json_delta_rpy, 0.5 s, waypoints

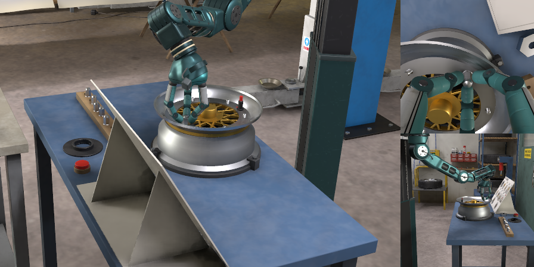R 310 512 135, 0 0 -100, 87 -50 0, 15, tips 0 -15 153, 15 9 152, -13 7 152. Base. Camera 265 2001 813, 1 -90 -44, -100 -3 4

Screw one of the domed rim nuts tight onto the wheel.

{"arm": {"position": {"x": 0.3, "y": 0.6, "z": -3.9}, "rotation": {"roll": -0.2, "pitch": 0.3, "yaw": -45.6}, "grip": 0.13, "thumb": {"thumb_x": 0.0, "thumb_y": 26.9, "thumb_z": -18.5}, "index": {"index_x": -32.1, "index_y": -18.2, "index_z": -25.0}, "middle": {"middle_x": 32.6, "middle_y": -18.9, "middle_z": -28.4}}}
